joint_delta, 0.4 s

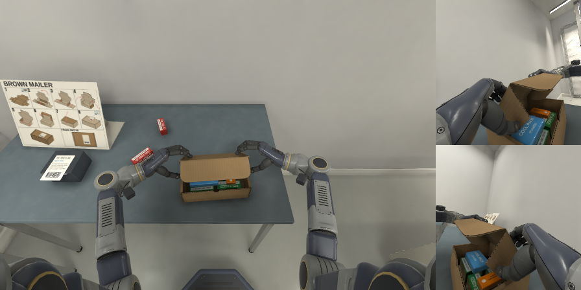R joints 24 18 -10 72 89 -82 -61, 496 -92 140, 2 81 -59, 60 46 65, 59, tips 15 10 124, 21 83 126, 4 83 125, -12 83 122, -27 85 109. L joints 24 8 -3 83 86 -80 -60, 478 118 139, 16 -80 -58, -67 35 -66, 60, tips 15 -9 125, 21 -84 126, 4 -83 125, -13 -84 122, -27 -85 109. Torso joints 634. Base. Head 0 50. Camera 109 0 691, 64 0 -77, 0 -100 0

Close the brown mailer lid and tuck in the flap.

R500489505492515497453499t499500500i500499500m500500500r500500500l500500500 L500489503489517500449479t500492499i500505500m500504500r500506500l500506500 B500500500
